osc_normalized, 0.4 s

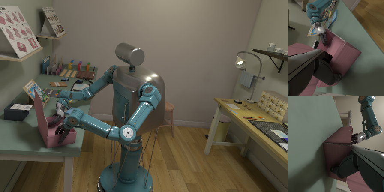R 600 -106 829, 74 3 -67, -1 100 3, 3, tips 16 39 123, 17 57 123, 4 58 124. L 600 115 831, 34 4 -94, -2 100 3, 19, tips 14 -32 122, 21 -66 124, 4 -66 124. Base. Camera 912 1225 1570, -57 -74 -34, -81 56 16

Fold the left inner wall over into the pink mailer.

[0.000, 0.000, 0.000, 0.000, 0.000, 0.000, 0.99, 0.000, 0.000, 0.000, 0.000, 0.000, 0.000, 0.000, 0.000, 0.000, -0.003, 0.014, 0.018, -0.242, -0.222, -0.097, 0.96, 0.006, -0.028, -0.008, -0.003, 0.034, -0.014, -0.002, 0.032, -0.008, 0.000, 0.000, 0.000]
